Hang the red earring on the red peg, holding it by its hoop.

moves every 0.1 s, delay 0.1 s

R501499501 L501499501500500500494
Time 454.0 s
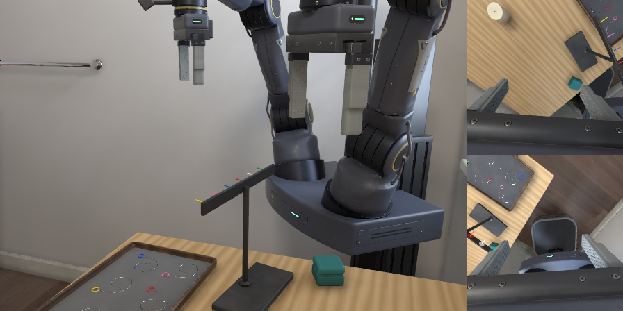C514 R477517466500600500465500594110e516475533 L526523371500600500466500594110e577473430

R501499502 L495499505500499500500
L487499510500496500488
R500500503 L475499516500493500500
R499500504 L466499520500491500488
R498500506 L458499524500489500500
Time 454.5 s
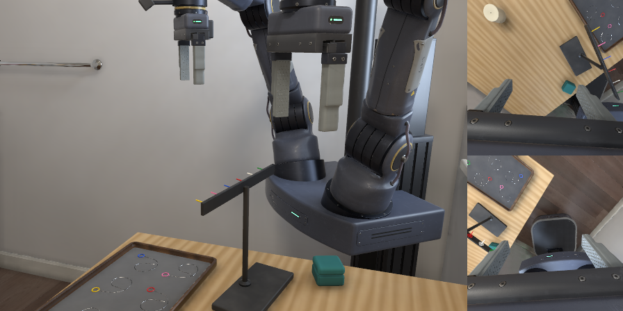C514 R477517467500600500465500594110e516475533 L519523375500600500459500591092e575474430

R499499507 L455499527500487500494
R499499507 L452499529500485500500
R498499508 L453499528499484501494
R498499509 L453499528499483501500
R498499510 L453499528500482501494
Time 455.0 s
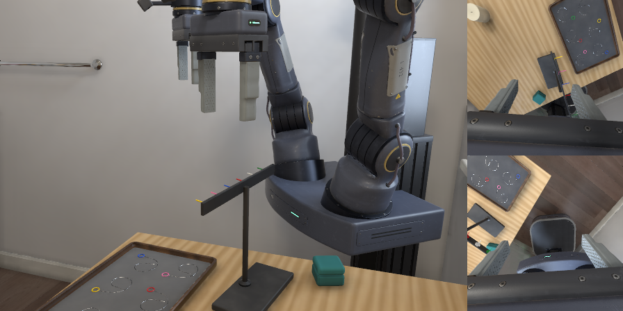C514 R476517470500600500465500594110e516474535 L495523388500600500438500578080e563476428

R497499511 L456500526500481500500
R497500511 L459501525500480500495
R497499512 L465505522500480500500
R498499511 L469511519500481501494
R497499511 L475520515500481501500
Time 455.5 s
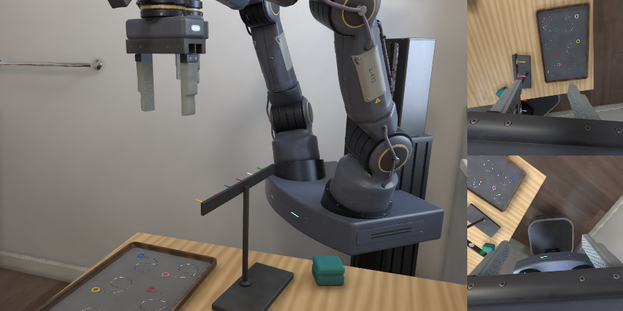C514 R474517475500600500465500594110e516473539 L473524401501600500415500552063e545481430

R498499511 L480528513500481501494
R497499512 L485537510500480500500
R497500512 L489542508500480500494
R497500511 L494548505500481501500
R497499511 L498550503500481501494
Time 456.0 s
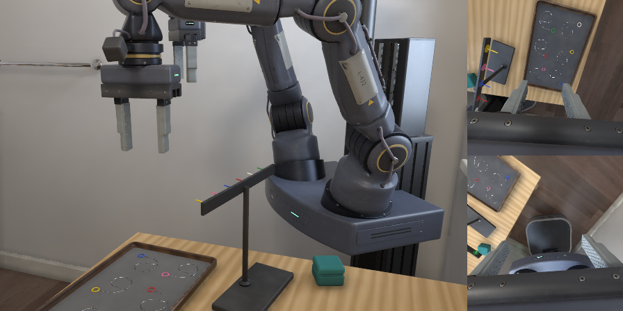C514 R472517480500600500465500594110e516472543 L464542406501600500402501520051e538484432

R497499511 L500553501500481501500
R497499511 L500554500500481500494
R497500511 L501553501500481500500
R497500511 L501553501500480500494
R498499511 L501550501500481501500
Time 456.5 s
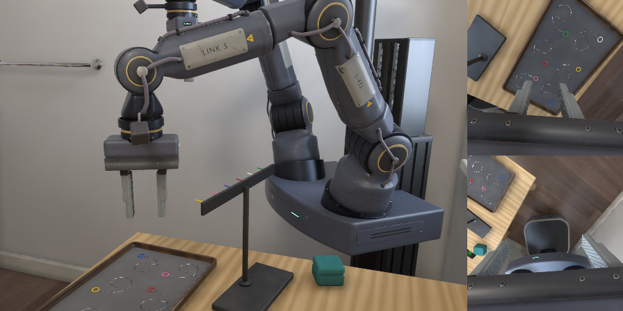C514 R470517485500600500465500594110e516471547 L464570406500600500401500485033e535487431

R498499509 L501547500500481501495
R498499508 L501541501499480500500
R499500507 L500535501499481500500
R499499506 L500527501500482500500e489511498
R500499505 L501517500500484501500e494508497
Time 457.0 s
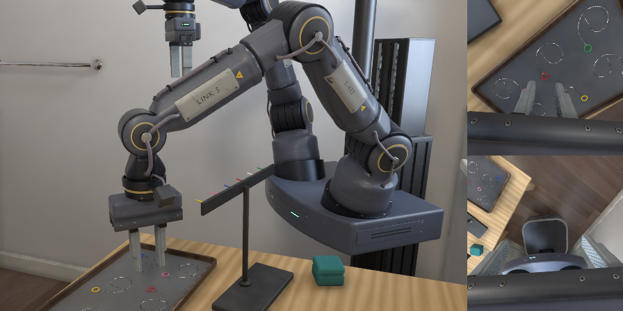C514 R468517489500600500465500594110e516470550 L464592406500600500412500452028e527493430

R500499504 L501510500500487501500
L501504501500490500500
L501500501500494500500
hold
hold
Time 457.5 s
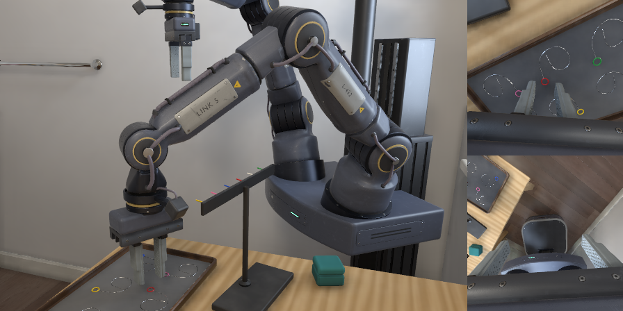C514 R468517490500600500465500594110e517470551 L464596406500600500423500437028e525495430

L500499501
hold
hold
R502499502 L501499502
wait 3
L500499500500500500497
L501501500500499500500
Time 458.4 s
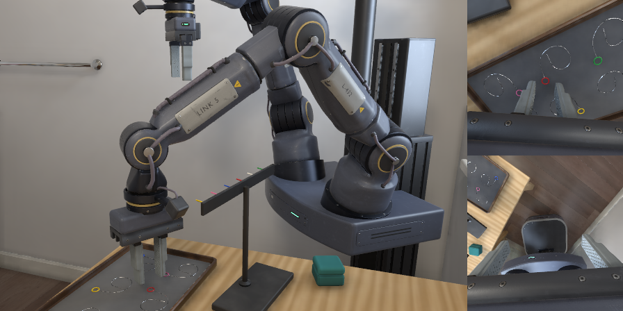C514 R468517490500600500465500594110e517470551 L464596406500600500422500437028e525495430

L501504501
L501505501499499500500
L501505500499499500497
L501504500500499500500
L501505500500498500500
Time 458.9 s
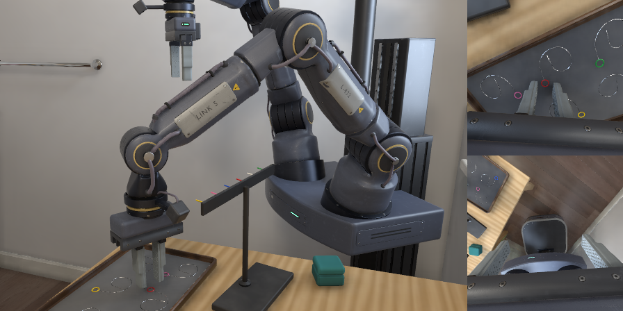C514 R468517490500600500465500594110e517470551 L464599406500600500424500436022e525495430

L500505501
L501504501500499500500
L501502501
L501501500
L500501501
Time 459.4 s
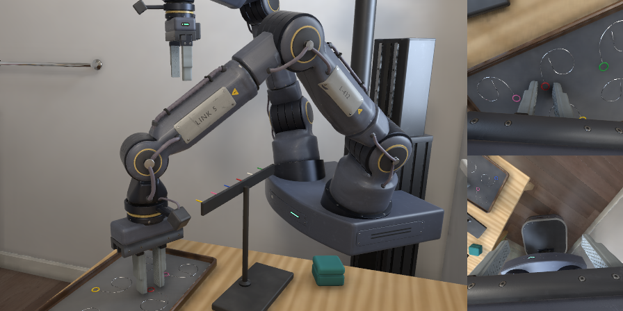C514 R468517490500600500465500594110e517470551 L464601406500600500425500434022e524497430

L500501500
L501501501
L501501501
L501501501
hold
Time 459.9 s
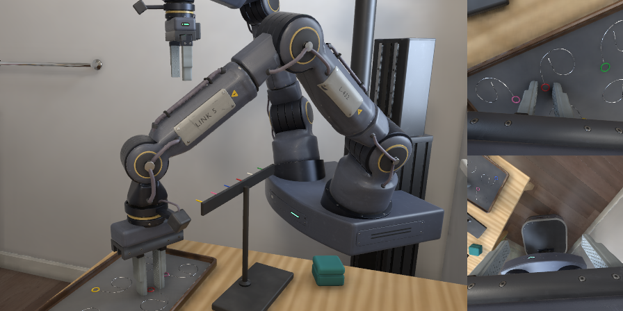C514 R468517490500600500465500594110e517470551 L464602406500600500425500434022e523497430

L500502500
hold
L501499501
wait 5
L500499500500500500497
hold
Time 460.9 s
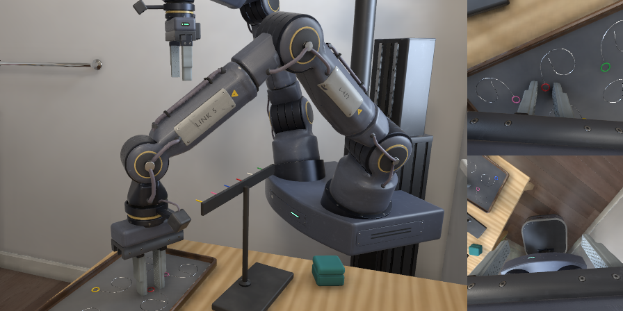C514 R468517490500600500465500594110e517470551 L464602406500600500425500434022e523497430

hold
L501500501
hold
L501500501500500500497
hold
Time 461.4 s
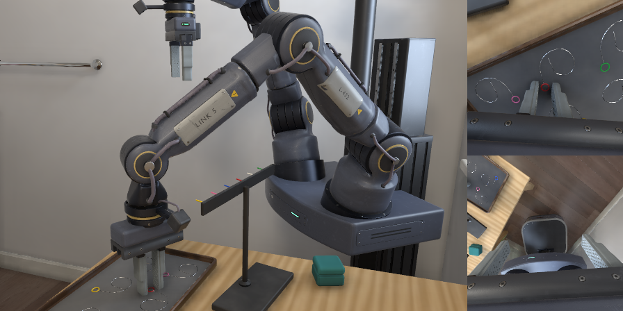C514 R468517490500600500465500594110e517470551 L464602406500600500425500434016e523497430

L501500501500500500497
hold
L501500500500500500497
hold
hold
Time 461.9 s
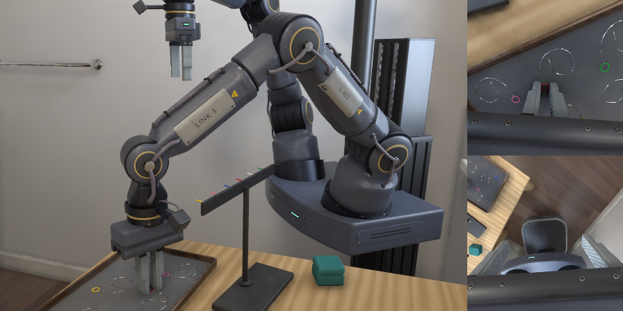C514 R468517490500600500465500594110e517470551 L464602406500600500425500434013e523497430

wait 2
L501493501
L501485501
L500473501499503500500
L500465500500507500500
L500462501500512500500
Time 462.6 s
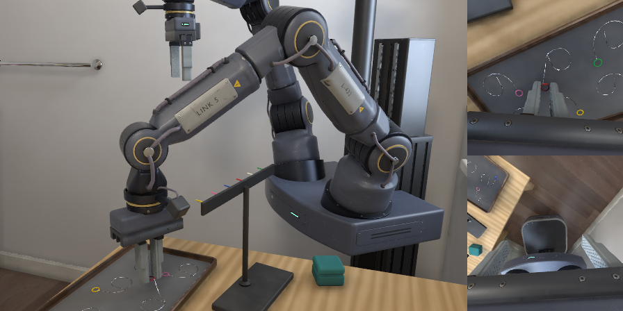C514 R468517490500600500465500594110e517470551 L464596406500600500424500435013e525495431

L501461501500516500500
L501462501500519500500
L501464500500520499500
L500467501499519498500
L500468501498519498500
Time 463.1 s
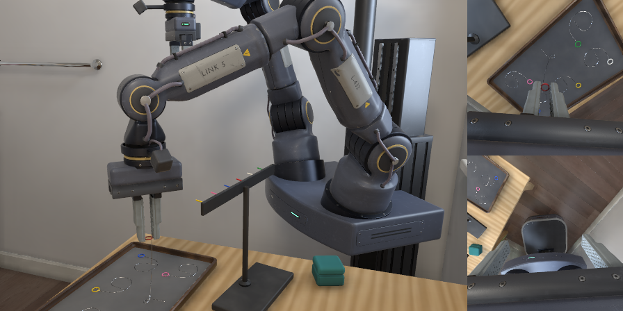C514 R468517490500600500465500594110e517470551 L464577406500600500409500459013e532488431

L501470501498518496500
L501473501497518495500
L501476501496517493500
L501478502496517492500
L502480503496517492500
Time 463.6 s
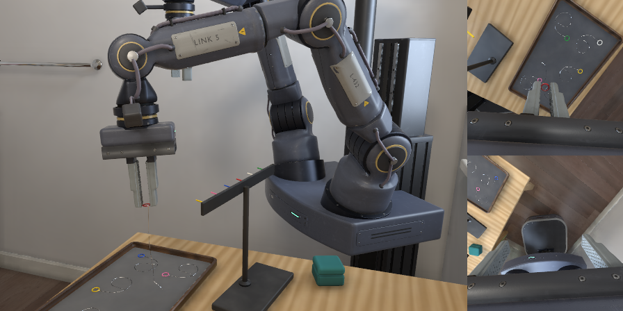C514 R468517490500600500465500594110e517470551 L464562406508599493401508494013e533487434

L504483504496517492500
L506485506497517491500
L508487507497516491500
L510489509498516490500
L512491511498516490500
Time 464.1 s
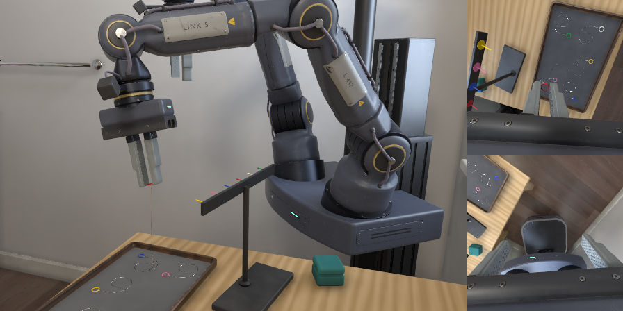C514 R468517490500600500465500594110e517470551 L466554408518597484404521520013e530487437

L513495511498516490500
L514496512499516490500
L515498512499516489500
L516499513500516488500
L517500512500515488500
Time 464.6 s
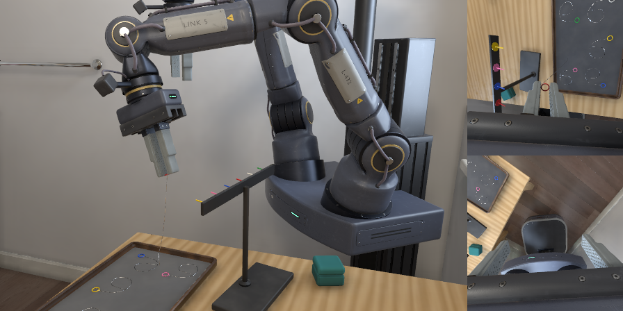C514 R468517490500600500465500594110e517470551 L473552414531591474422540547013e531484441

L517499512500515488500
L517499511501515488500
L517499511501515488500
L516499509501514488500
L516499508502514487500
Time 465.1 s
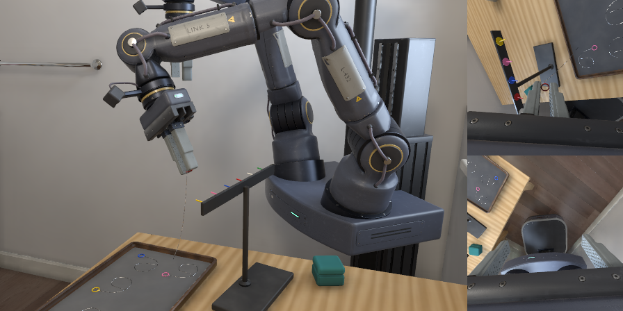C514 R468517490500600500465500594110e517470551 L481552420541584465447554566013e533482443

L515500507503513486500
L515501506503513486500
L514501504503513486500e497502498
L514501503503513486500
L513501501503512486500
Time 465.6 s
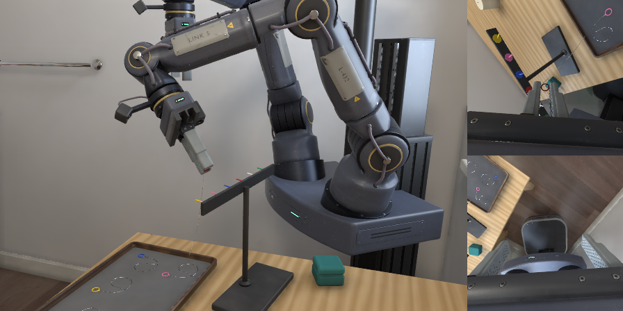C514 R468517490500600500465500594110e517470551 L488552422551575458476559577013e533482444

L511501501503511486500
L510501500504511486500
L509501499504511485500
L509501498505511485500e493505504
L508501498505510485500e492503509
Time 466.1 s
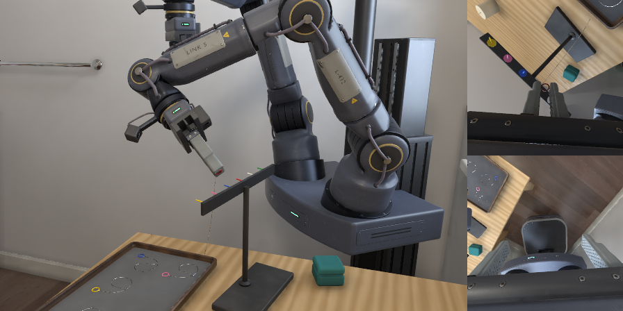C514 R468517490500600500465500594110e517470551 L494553422560563451511555583013e530484444

L507501498506510485500e492502512
L505501498506510485500e492502512
L504500498506509487500e494502511
L504500498506507490500e496501510
L503500500505505494500e498501507
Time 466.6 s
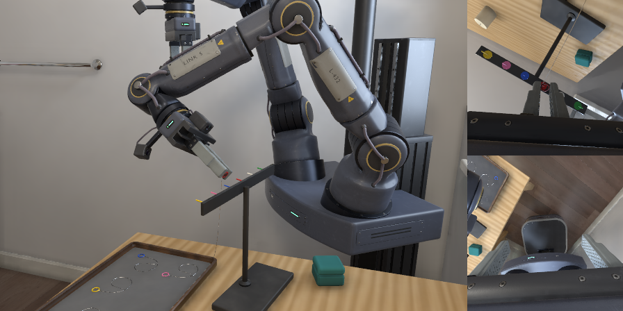C514 R468517490500600500465500594110e517470551 L496554420566553446537539584013e527485449

L502500500503503497500
hold
hold
hold
hold
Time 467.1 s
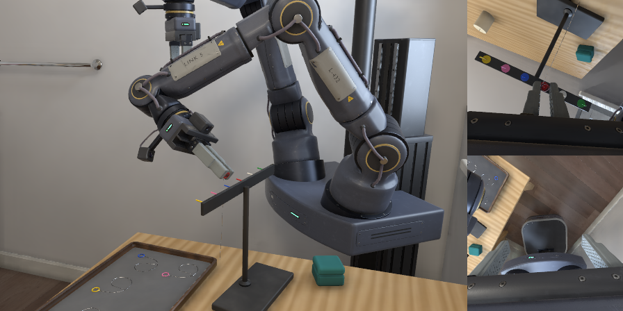C514 R468517490500600500465500594110e517470551 L497554420566552446542534584013e527485451

hold
hold
hold
hold
L503500499
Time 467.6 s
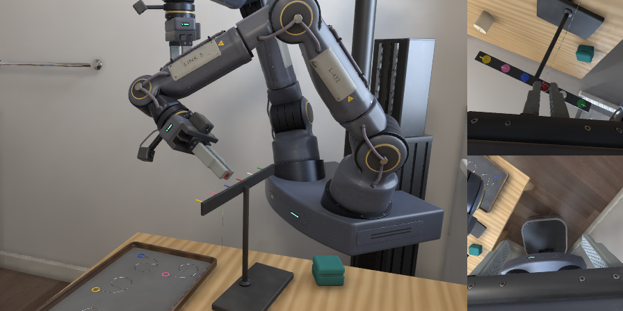C514 R468517490500600500465500594110e517470551 L497554420566552446542534584013e527485451

L505500497
L508500496
L509500495
L510501495
L510501495
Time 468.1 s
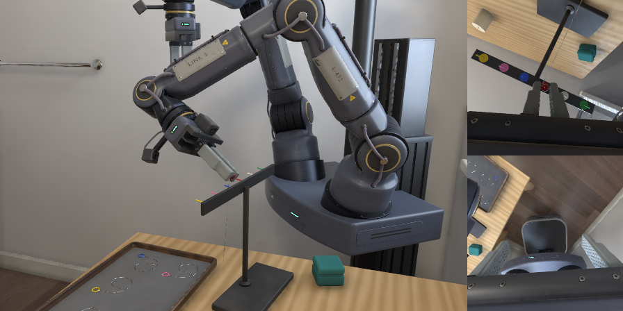C514 R468517490500600500465500594110e517470551 L500555418566552446542534584013e528484450

L509501496
L508501496
L506501497500500499500
L505501498
hold
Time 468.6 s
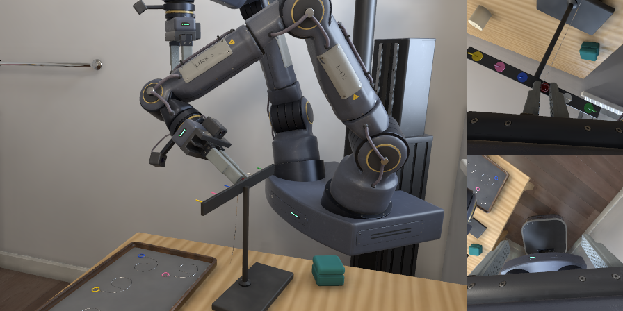C514 R468517490500600500465500594110e517470551 L503555416566552446542534584013e530482449

hold
hold
hold
hold
hold
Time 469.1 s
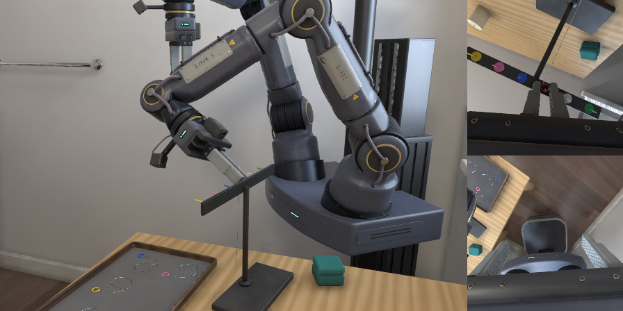C514 R468517490500600500465500594110e517470551 L504556416566551446542534584013e531482449

hold
hold
hold
hold
hold
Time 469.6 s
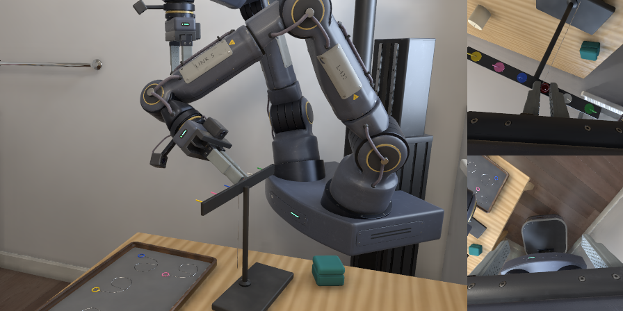C514 R468517490500600500465500594110e517470551 L504556416566551446542534584013e531482449

hold
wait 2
L501500500500500500515
hold
hold
L501499501
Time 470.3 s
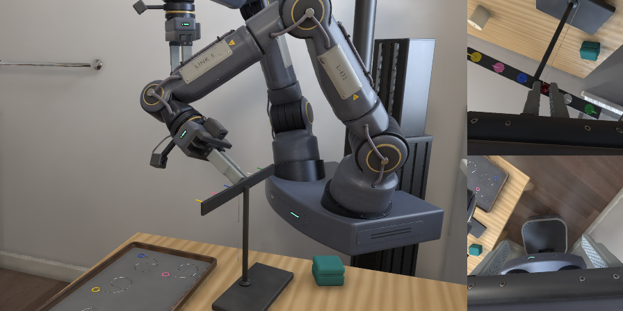C514 R468517490500600500465500594110e517470551 L504556416566551446542534584013e530482449

hold
hold
hold
L498497503
L494494506500500501500
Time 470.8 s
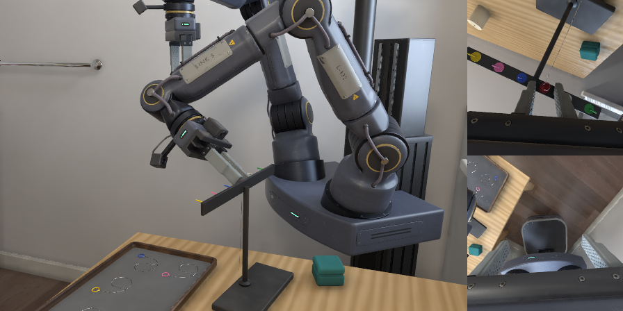C514 R468517490500600500465500594110e517470551 L504556416566551446543534584028e531482449

L488490511501500502500
L484486515502500503522
L480483519506500507500
L478481520509500511540
L480482517511500513538
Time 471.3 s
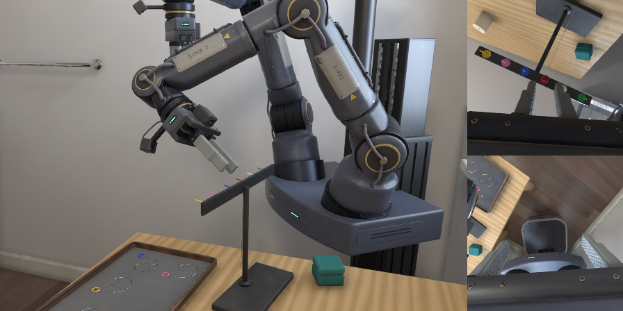C514 R468517490500600500465500594110e517470551 L497550422563557448541533585032e530482451

L485486514510500513500
L492492508506500508500
hold
hold
hold
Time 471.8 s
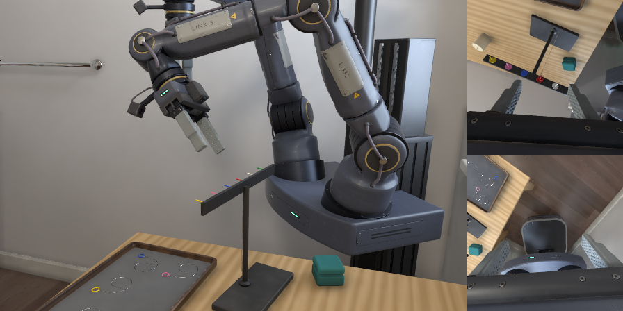C514 R468517490500600500465500594110e517470551 L490545428553573456536528589070e534480450

hold
hold
hold
hold
hold
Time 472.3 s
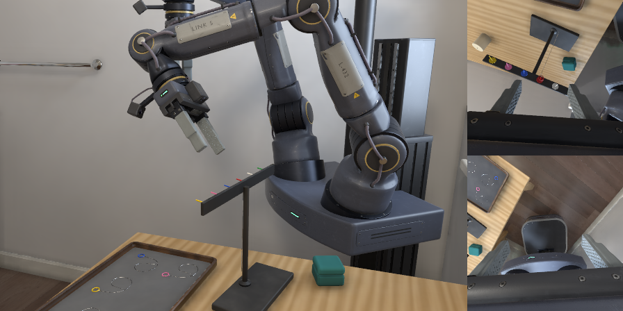C514 R468517490500600500465500594110e517470551 L490545427553573456536528589070e534480450

hold
hold
hold
hold
hold
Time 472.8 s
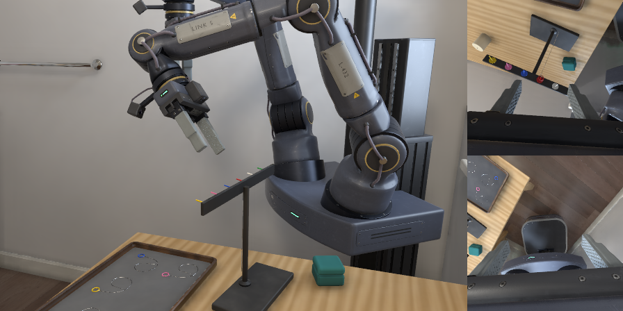C514 R468517490500600500465500594110e517470551 L490545427553573456536528589070e534480450

done
